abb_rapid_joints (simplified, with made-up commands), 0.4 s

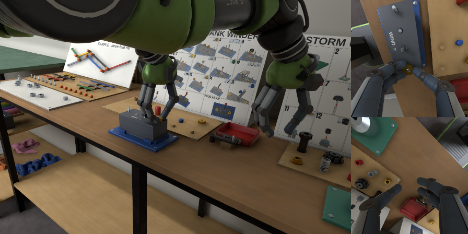R joints 11 -9 105 -25 -64 -139, 450 -335 109, 1 0 -100, -68 73 0, 31, tips 0 -25 145, 12 23 146, -12 23 146. L joints -45 -3 93 -21 -55 -146, 405 -57 75, 0 0 -100, 95 -31 0, 11, tips 0 14 143, 12 -15 146, -12 -13 145. Torso joints 720. Base. Camera -50 -405 302, 78 51 -37, 56 -82 5
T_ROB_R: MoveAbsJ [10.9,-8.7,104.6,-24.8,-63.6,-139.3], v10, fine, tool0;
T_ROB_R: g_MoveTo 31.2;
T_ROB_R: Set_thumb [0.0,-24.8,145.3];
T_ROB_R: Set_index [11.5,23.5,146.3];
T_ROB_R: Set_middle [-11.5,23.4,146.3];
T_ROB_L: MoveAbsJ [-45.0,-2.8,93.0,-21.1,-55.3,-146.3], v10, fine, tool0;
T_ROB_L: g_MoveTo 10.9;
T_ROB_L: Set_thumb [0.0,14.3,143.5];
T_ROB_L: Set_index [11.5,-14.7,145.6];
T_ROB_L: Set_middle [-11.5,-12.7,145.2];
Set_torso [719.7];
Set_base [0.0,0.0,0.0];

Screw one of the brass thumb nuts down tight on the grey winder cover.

T_ROB_R: Set_thumb [0.0,-25.0,145.3];
T_ROB_R: Set_index [11.5,23.4,146.3];
T_ROB_R: Set_middle [-11.5,23.4,146.2];
T_ROB_L: MoveAbsJ [-42.3,-3.6,93.9,-8.2,-51.1,-167.5], v150, fine, tool0;
T_ROB_L: g_MoveTo 0.0;
T_ROB_L: Set_thumb [0.0,-6.9,133.4];
T_ROB_L: Set_index [11.5,5.9,136.4];
T_ROB_L: Set_middle [-11.5,3.0,138.2];
Set_base [-0.1,0.0,0.0];
